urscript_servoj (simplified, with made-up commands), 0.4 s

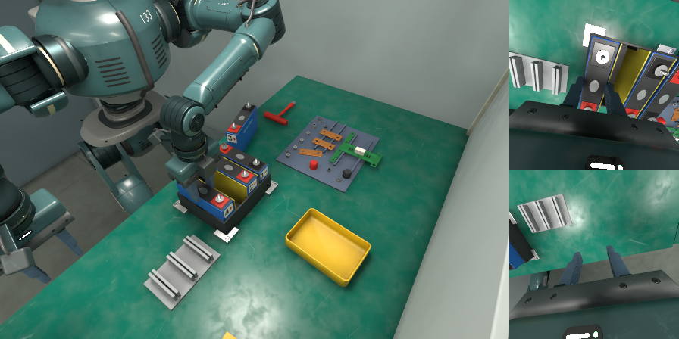R joints 102 75 -90 110 -84 99 -150, 401 -372 991, 0 0 -100, 8 -100 0, 46. L joints 99 -1 -103 85 -79 78 88, 409 -85 906, -1 0 -100, -8 100 0, 39. Torso joints 355. Base. Camera 791 -312 1425, -47 49 -73, 76 65 -4
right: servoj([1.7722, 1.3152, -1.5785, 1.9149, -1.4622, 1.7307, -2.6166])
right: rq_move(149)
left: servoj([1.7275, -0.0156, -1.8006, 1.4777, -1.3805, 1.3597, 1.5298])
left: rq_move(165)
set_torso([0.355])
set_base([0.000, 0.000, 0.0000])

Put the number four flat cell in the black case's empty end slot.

right: servoj([1.7712, 1.3145, -1.5793, 1.9139, -1.4628, 1.7294, -2.6172])
left: servoj([1.7255, -0.0149, -1.8009, 1.4754, -1.3809, 1.3599, 1.5273])
left: rq_move(130)
